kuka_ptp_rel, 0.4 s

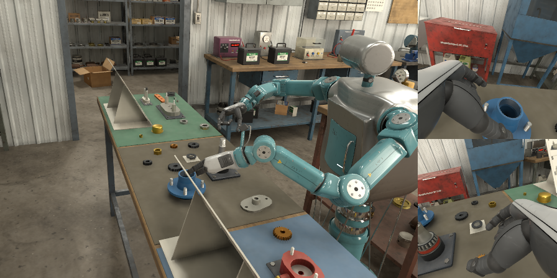R joints 71 64 -65 119 49 -42 99, 563 -177 113, 22 73 -64, 96 -29 0, 41, tips 15 8 125, 16 85 125, 6 44 75. L joints 63 26 -29 78 38 -57 70, 733 194 124, 38 -68 -63, -87 -49 0, 62, tips 15 6 124, 15 -99 126, 6 -43 74. Torso joints 259. Base. Camera 891 1153 657, -17 -90 -40, -99 16 6

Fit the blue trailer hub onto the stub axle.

R: GRIP(41.9)
L: PTP_REL {A1 0.53, A2 -0.13, A3 -0.01, A4 -0.93, A5 0.20, A6 -0.14, A7 -0.49}
L: GRIP(61.7)
